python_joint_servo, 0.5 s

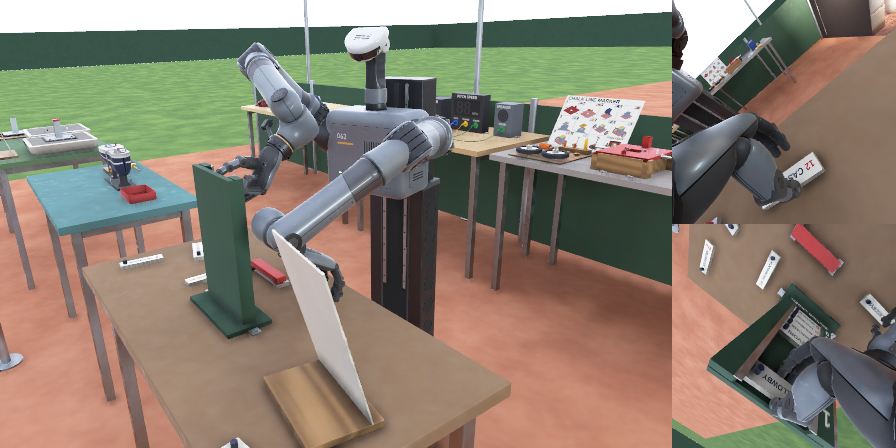R joints 131 35 -110 87 -99 70 96, 633 -7 318, 96 -28 1, 0 -2 -100, 27, tips 17 25 123, 26 69 124, 6 69 124, -14 42 56. L joints 94 40 -118 57 -51 100 4, 545 192 52, -1 -1 -100, 95 -30 -1, 44, tips 16 -16 124, 26 -77 125, 6 -77 125, -13 -40 67. Torso joints 585. Base. Camera 1345 895 612, -73 -60 -34, -63 78 -3
right.servo_j([2.287, 0.605, -1.915, 1.516, -1.731, 1.218, 1.669])
right.gripper.move(0.027)
right.move_thumb(0.017, 0.025, 0.123)
right.move_index(0.026, 0.069, 0.124)
right.move_middle(0.006, 0.069, 0.124)
right.move_ring(-0.014, 0.042, 0.056)
left.servo_j([1.641, 0.704, -2.056, 0.987, -0.896, 1.752, 0.076])
left.gripper.move(0.044)
left.move_thumb(0.016, -0.016, 0.124)
left.move_index(0.026, -0.077, 0.125)
left.move_middle(0.006, -0.077, 0.125)
left.move_ring(-0.013, -0.040, 0.067)
torso.move(0.585)
base.move(0.000, 0.000, 0.000)

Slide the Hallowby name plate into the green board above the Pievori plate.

right.servo_j([2.204, 0.534, -1.956, 1.546, -1.829, 1.180, 1.814])
right.gripper.move(0.012)
right.move_thumb(0.018, 0.035, 0.121)
right.move_index(0.026, 0.065, 0.123)
right.move_middle(0.006, 0.065, 0.123)
right.move_ring(-0.013, 0.042, 0.057)
left.move_thumb(0.017, -0.017, 0.124)
left.move_index(0.026, -0.077, 0.124)
